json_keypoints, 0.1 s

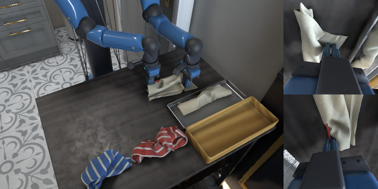R 475 79 30, 0 1 -100, 100 -7 0, 3. L 550 241 13, 1 0 -100, 100 0 1, 9. Base. Camera 1104 -284 790, -58 30 -76, 46 89 -1
{"right": {"points": [474.2, 77.8, 150.2, 463.1, 79.4, 30.2, 486.2, 77.7, 30.3]}, "left": {"points": [549.3, 241.0, 133.2, 564.9, 241.2, 13.3, 535.5, 241.2, 13.0]}, "base": [0.0, 0.0, 0.000]}

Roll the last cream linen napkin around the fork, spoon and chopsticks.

{"right": {"points": [473.5, 70.0, 149.9, 461.7, 71.5, 29.9, 486.0, 69.7, 29.9]}, "left": {"points": [549.3, 241.0, 130.9, 565.1, 241.2, 11.0, 535.4, 241.2, 10.8]}, "base": [-0.1, 0.0, 0.000]}
